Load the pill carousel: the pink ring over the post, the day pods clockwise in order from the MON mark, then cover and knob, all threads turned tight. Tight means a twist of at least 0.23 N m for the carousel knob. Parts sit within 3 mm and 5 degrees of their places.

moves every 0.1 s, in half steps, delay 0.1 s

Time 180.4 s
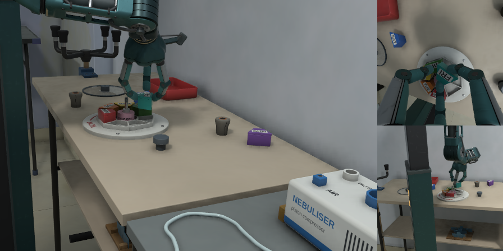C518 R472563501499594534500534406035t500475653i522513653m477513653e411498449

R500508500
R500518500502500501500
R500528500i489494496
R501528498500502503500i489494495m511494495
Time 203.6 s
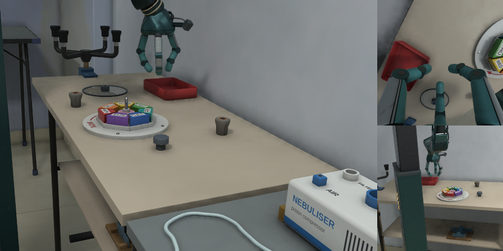C518 R472558555506600500419505441041t500471653i525514653m475514653e419492489

B448498542
B456498536
B469499525
R505500496 B484499511
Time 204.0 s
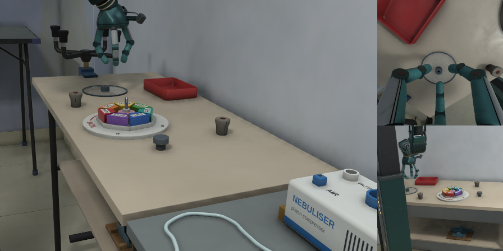C518 R439558576506600500428505431041t500471653i525514653m475514653e397492504

hold
hold
hold
R502500499
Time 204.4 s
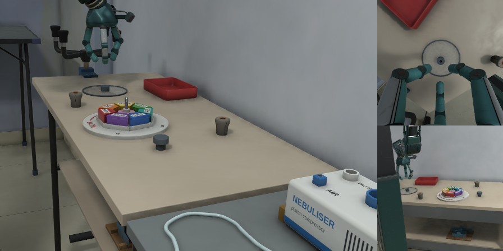C518 R434558579506600500429505430041t500471653i525514653m475514653e393492506

hold
hold
hold
hold
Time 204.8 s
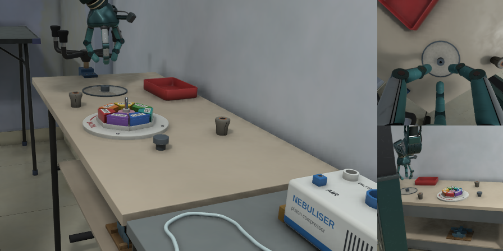C518 R434558579506600500429505430041t500471653i525514653m475514653e393492506

R502502499
R498510501500494503500
R495524503501488504500
R497540502499482506500
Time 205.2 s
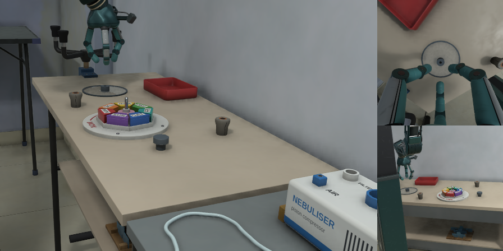C518 R434560579505600500431504428041t500471653i525514653m475514653e393492506

R498550501499480508500
R501540502499486506500
R502524499500492503500
R502510499
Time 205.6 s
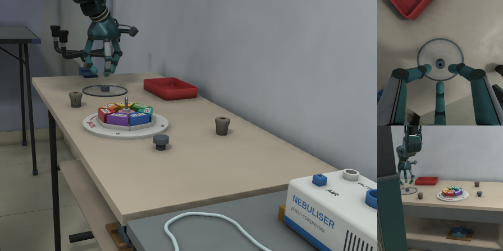C518 R433568579501600500439500421041t500471653i525514653m475514653e395491509

hold
hold
R500510500
R502522499
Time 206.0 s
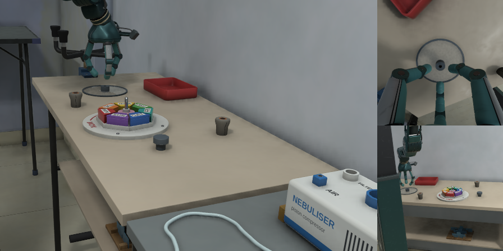C518 R434569579500600500441500420041t500471653i525514653m475514653e396490509

R503536498
R503542498t500503500i497498500m503498500
R500536500t500509500i492495500m508496500
R500524500t500512500i489494500m511494500
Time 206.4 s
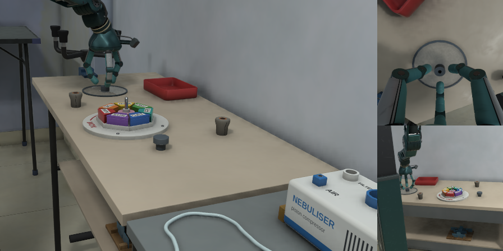C518 R434577579500600499440500420041t500471653i524514653m475514653e398488512

R500510500t500502499i497498499m503498499
Rt500507497i491495496m509495496
Rt500504499i495497498m504497498
Rt500510497i488493495m512493495
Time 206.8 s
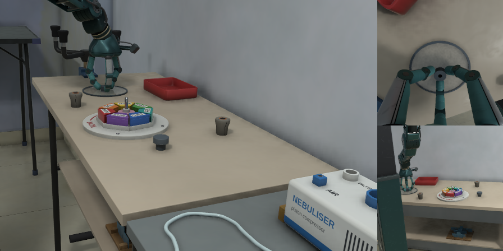C518 R434580579500600500440500420024t500479652i517510652m483510652e399487515

Rt500514495i482490491m518490491
Rt500515493i480489489m520489489
hold
hold
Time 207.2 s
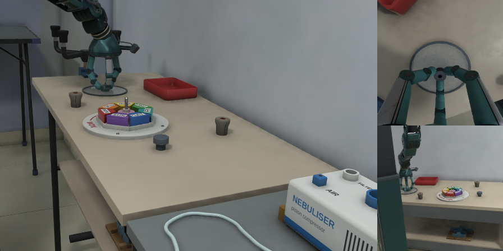C518 R434580579500600500440500420020t500482652i515509652m484509652e399487515

R500490500t500510496i487493493m514492493
R500474500
R500450500500504500500i487493493
R500428497500508500500i487493493
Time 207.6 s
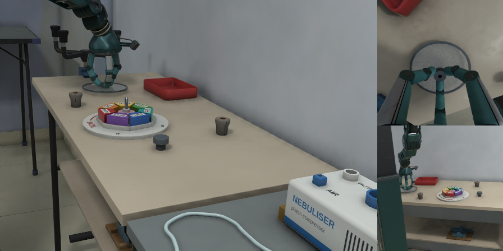C518 R434574579500600500440500420020t500482652i515509652m484510652e397489511

R502414489500516500500t500511495i486493493m515491492
R507414475500524500500t500512494i484492491m517490491
R518438446500528500500t500514493i482491490m519489489
R529468416498530501500i481490489m520489489
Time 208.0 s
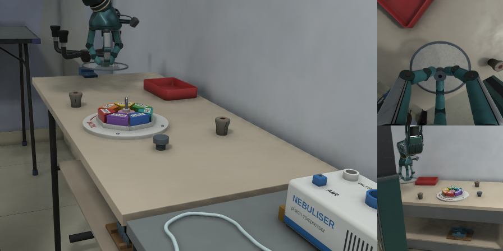C518 R435558575501600501430501429020t500482652i515509652m484509652e394492505

R536488394498532501500t500514493i481490489
R540496387500532500500i481491489
R540500382500532500500i481491489
R538502383497530500500i481491489
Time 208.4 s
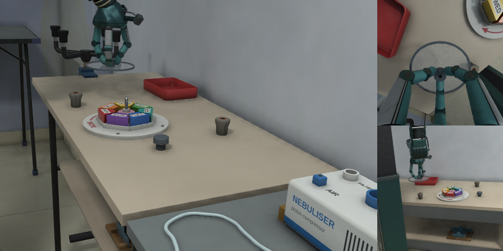C518 R443556552500600501415500447019t500482652i515509652m484509652e390497491

R538502386497530500500i481491489
R539500385499530498500i481491489
R541500384499530498500i481491489
R539500385497530500500i481491489
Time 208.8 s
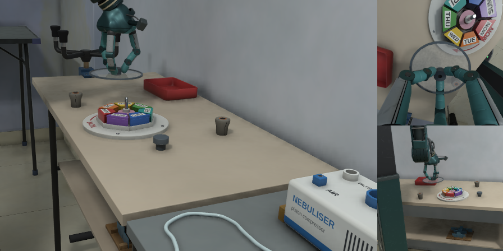C518 R451556527500600501405500468019t500482652i515509652m484509652e384498480

R539502388498532501500i481491489
R536504394497530500500i481491489
R530510421499528498500i481491489
R519518450499524498500i481492489
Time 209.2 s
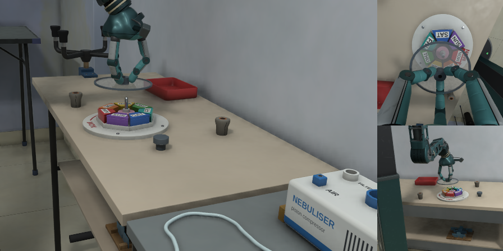C518 R459556504500600500400500491019t500482652i515509652m484509652e381498477

R510518476497516500500i481492489m520489488
R503514493i481492489m520490488
R501510502499502498500i481492490m520490489
R500506500i481492490m520490489
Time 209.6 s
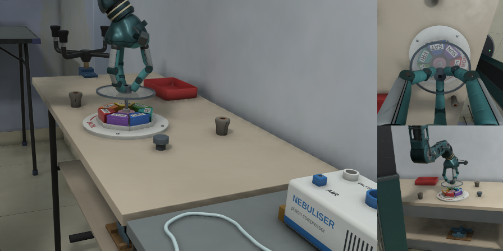C518 R461560499500600500400500501019t500482652i515509652m484509652e382498477

Ri481492490m520490489
R500500500i481492490m520490489
Ri480492490m520490489
Ri480492490m520490489
Ri480492489m520490489
